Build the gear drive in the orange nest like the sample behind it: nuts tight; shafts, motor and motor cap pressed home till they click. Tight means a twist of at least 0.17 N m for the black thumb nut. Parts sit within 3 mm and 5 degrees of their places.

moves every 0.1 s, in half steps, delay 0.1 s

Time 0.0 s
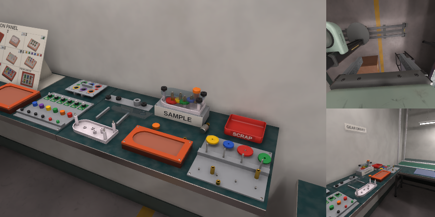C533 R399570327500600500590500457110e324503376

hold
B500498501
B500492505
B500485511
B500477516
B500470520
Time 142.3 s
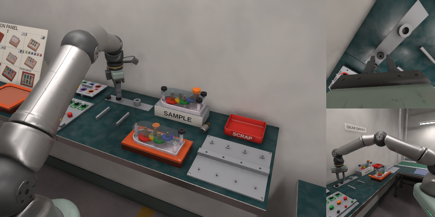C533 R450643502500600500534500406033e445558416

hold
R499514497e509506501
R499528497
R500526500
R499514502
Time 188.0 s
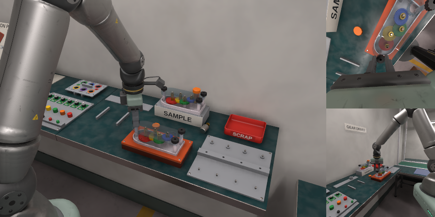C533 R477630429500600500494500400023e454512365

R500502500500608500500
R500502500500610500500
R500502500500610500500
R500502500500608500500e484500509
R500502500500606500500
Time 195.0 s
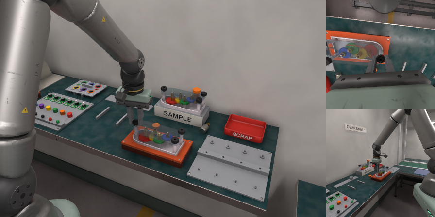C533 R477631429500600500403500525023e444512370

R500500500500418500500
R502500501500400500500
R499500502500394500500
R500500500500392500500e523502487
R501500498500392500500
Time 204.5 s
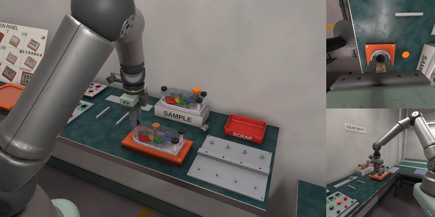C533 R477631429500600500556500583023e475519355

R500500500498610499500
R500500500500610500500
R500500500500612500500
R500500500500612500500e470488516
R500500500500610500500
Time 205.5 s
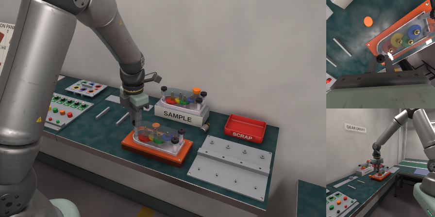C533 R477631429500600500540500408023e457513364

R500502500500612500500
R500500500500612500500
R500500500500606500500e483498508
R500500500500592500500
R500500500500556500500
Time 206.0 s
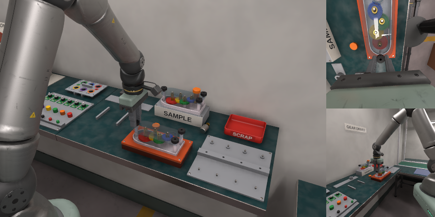C533 R477631429500600500445500416023e451512367

R500500500500520500500
hold
hold
R500500500500526500500
R500500500500548500500
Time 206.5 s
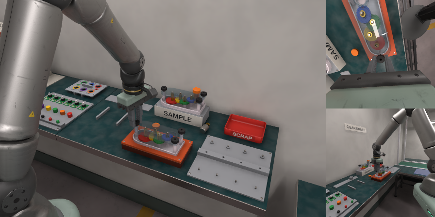C533 R477631429500600500432500426023e450512367

R500500500500534500500
hold
R500500500500504500500
hold
hold
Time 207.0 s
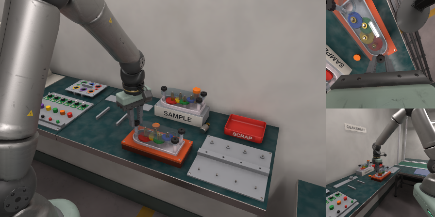C533 R477631429500600500422500437023e449512368

R500500500500500500510
hold
hold
hold
R500496500
R500476500
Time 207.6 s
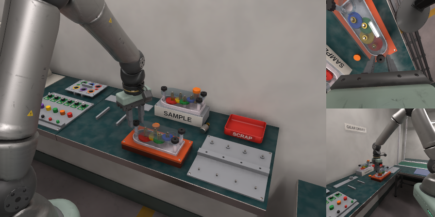C533 R477631429500600500422500437033e449512368

R508458503503504499500
R544468510512524496500
R586490520521544495500
R608500526525554495500
R613500526529558496500e539514503
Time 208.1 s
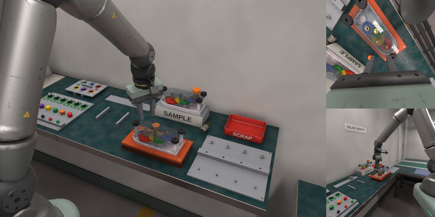C533 R493625433505599513408509463033e451512365

R615502527533558498500
R615506527533556501500
R613512529534556504500
R612520528536556508500
R607536524537552510500
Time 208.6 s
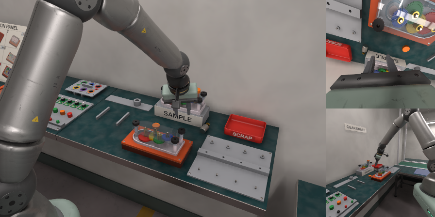C533 R525627440516591537402509520033e465518367

R594548523538550511500
R564556517533542513500
R535552509525530510500
R513532506514516505500
R502510501
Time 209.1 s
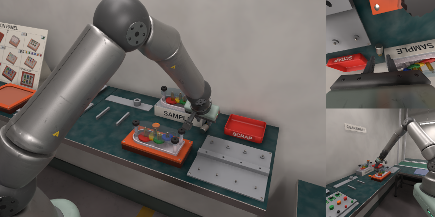C533 R541640444523582552415491551033e484529363

hold
hold
R500516500
R497530501
R498532499
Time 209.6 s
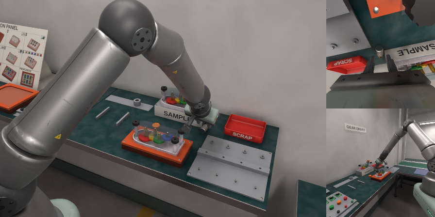C533 R540643444523582553415491551033e486531363

R498524499
R500518500
R500514500
hold
R500502500
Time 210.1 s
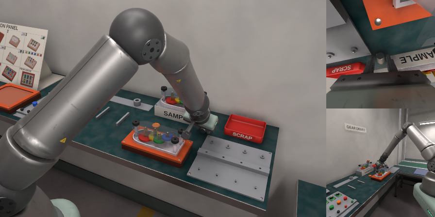C533 R540648444523582553415491551033e489534362

hold
R500500500500500500468
hold
hold
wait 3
R500480500
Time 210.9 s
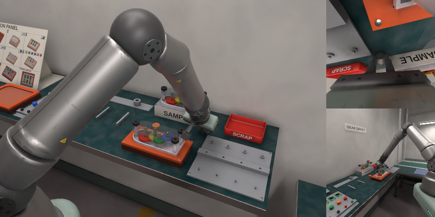C533 R540648444523582553415491551023e489534362

R500456500498498499500e473472501
R498426496486492488500e426448530
R495404489470486477500e382436555
R484398484460482473500
R479410474455480474500
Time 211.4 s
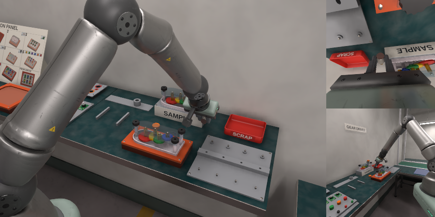C533 R539630442529586542411508544023e467521371

R474426468449476472500
R460446459437470472500
R452468450426466474500
R450486446420464479500e432504536
R450494446415464486500
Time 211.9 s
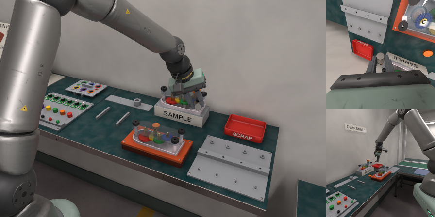C533 R528615431545590501410544501023e442517380

R448496445415466493500
R443494449415470500500
R443494449415472507500
R448498452419476512500
R460512463433484513500
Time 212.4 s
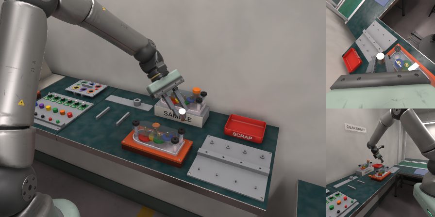C533 R514613417553570451420522445023e432523391

R473522476454492510500
R488516489477496506500
R495506497
R498502499
hold
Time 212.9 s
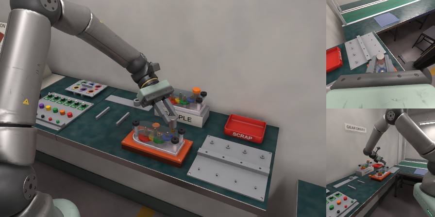C533 R509616413552557436423500437023e431527396

R500502500
R500508500
R499514502501500503500
R499516502
R500516500e508506506
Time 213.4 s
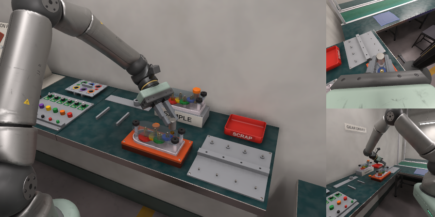C533 R509619413551558437423499437023e431529397

R500526500e508512510
R501532498e506518516
R500530500e504516515
R500524500
R498520499
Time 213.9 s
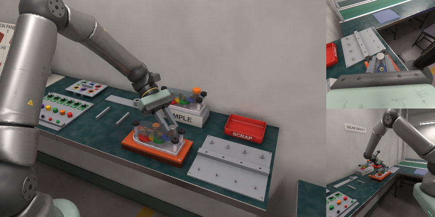C533 R509626413552558437423500437023e433532401

R498514499
hold
hold
R498508499
R498502499502502504510
R498500499501502503506
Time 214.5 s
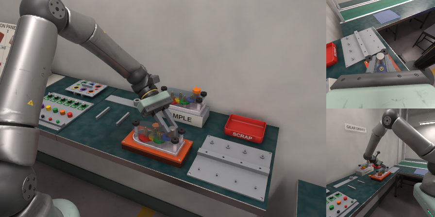C533 R509626413552557436423500437023e432532401

R500500500502500501500
hold
R500494500
R500472500
R500452500503500502500
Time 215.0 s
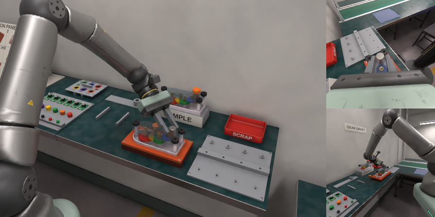C533 R508625413551558436422500437029e432531399

R500462500522500517500
R500486500541500535500
R502500497551500542500
R502506497556500546500
R502510497557500548500
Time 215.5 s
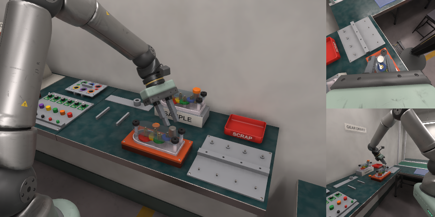C533 R509619413533586460423500437029e441516379

R501512498554500544500
R499512504546500536500
R499508504532500527483
R498506503517500514500
hold
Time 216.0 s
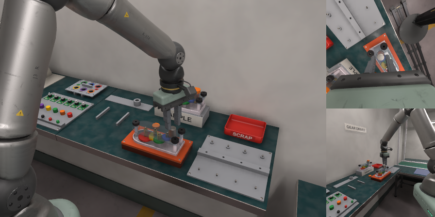C533 R509622413501600499423500437013e450512366

hold
hold
R501506498
R500510500
R500514500
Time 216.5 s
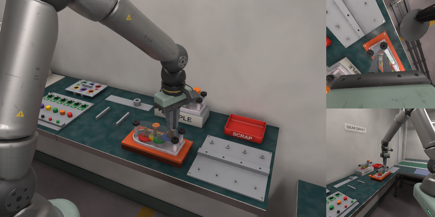C533 R509623413501600500423500437012e451512367

R498518499
R498522499
R498526499499500502500
hold
hold
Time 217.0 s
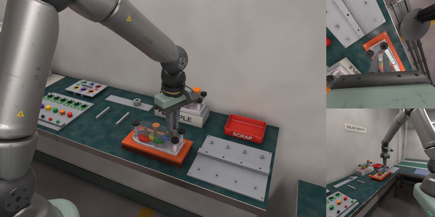C533 R509623413500600500423501437012e451512367

R498504499
R497486505499500502529
R485476536
R473478571
R465498594e499516538
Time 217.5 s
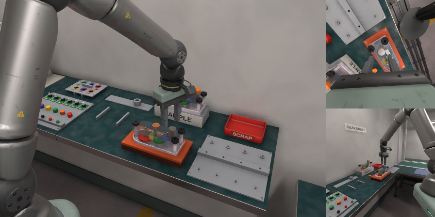C533 R506620421500600500423500437041e449513369

R462516598
R464532596
R463548593
R470568576
R479584556
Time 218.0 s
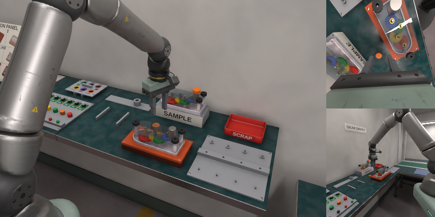C533 R496631446500600499423499437041e450523386

R487582533
R494566515
R499536504
R500512500
hold
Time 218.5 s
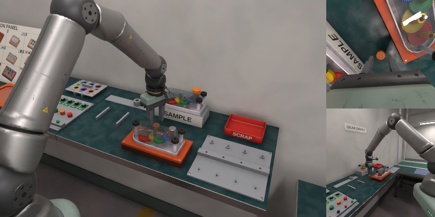C533 R494645451500600500423500437041e453530393

R500500500500498500500
hold
hold
R498514499
R499526497
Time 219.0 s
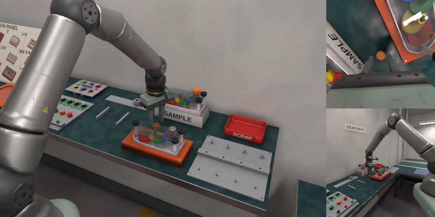C533 R494646451500600500423500436041e453531394

R500522500
R500510500
R500508500
R500510500
hold
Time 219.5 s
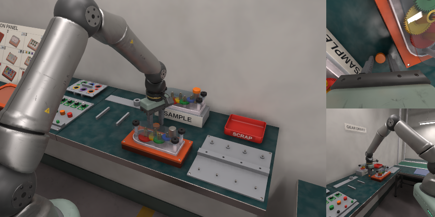C533 R494650451500600500423500436041e454533395

hold
R500500500500500500460
hold
hold
hold
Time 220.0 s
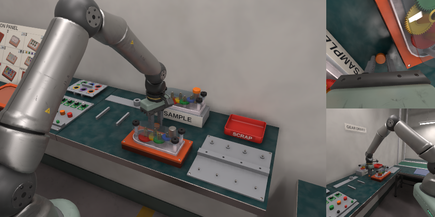C533 R494650451500600500423500436030e454533395

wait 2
R500492500
R501478498
R503444492
R507412483e490454454
R515402460
